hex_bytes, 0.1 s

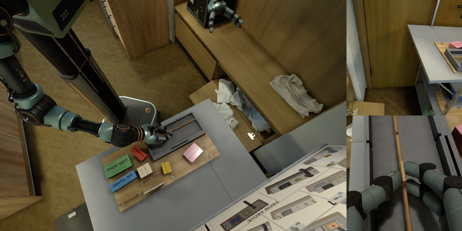R -52 770 251, 71 66 25, 38 -6 -92, 0, tips 0 -9 145, 12 6 146, -12 6 146. L 226 573 703, 31 20 -93, -94 -6 -33, 126, tips 0 75 145, 12 -74 147, -12 -74 147. Base. Camera 830, -3 91 40, 100 4 0

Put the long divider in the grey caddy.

7EE7FF8107FB81B7FEFFF800800800800800800800800800800800800800800800000800800800800800800800800800800800800
